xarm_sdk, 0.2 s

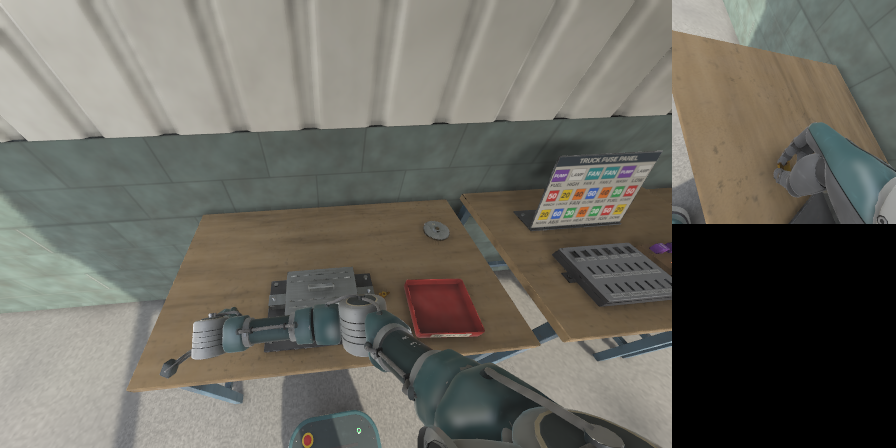R 380 260 853, -8 -17 -98, 85 50 -16, 0, tips 15 39 124, 16 58 125, 7 45 63, -10 42 56, -22 42 51. Base. Head -8 47. Camera 132 -11 1568, 67 -10 -73, -14 -99 0
arm.set_servo_cartesian([380.2, 259.8, 853.3, -171.0, 5.7, 121.6])
arm.set_gripper_position(0)
arm.move_thumb(14.8, 38.7, 123.9)
arm.move_index(15.9, 57.8, 124.9)
arm.move_middle(6.8, 44.8, 62.6)
arm.move_ring(-10.4, 42.4, 56.0)
arm.move_little(-22.0, 42.2, 51.0)
base.move(0.0, 0.0, 0.0)
head.move(-8.1, 46.9)

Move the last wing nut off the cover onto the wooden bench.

arm.set_servo_cartesian([379.3, 258.6, 853.0, -177.0, -1.6, 121.4])
arm.move_thumb(16.0, 51.3, 119.2)
arm.move_index(17.8, 45.1, 120.0)
arm.move_middle(6.7, 45.0, 63.2)
arm.move_ring(-10.2, 42.3, 56.0)
arm.move_little(-21.6, 42.2, 51.1)
base.move(-0.1, 0.0, 0.0)
